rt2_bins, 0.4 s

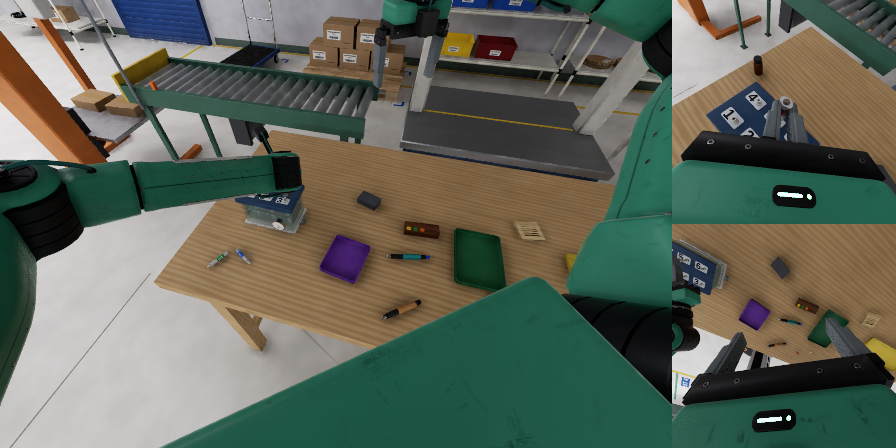R 607 -381 434, 0 0 -100, 0 -100 0, 110. L 738 -95 180, 81 1 -58, 1 -100 0, 9. Camera 128 -32 663, 58 -24 -78, -38 -92 0

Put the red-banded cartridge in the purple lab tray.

0 128 128 128 128 128 128 0 128 128 135 128 128 128 255
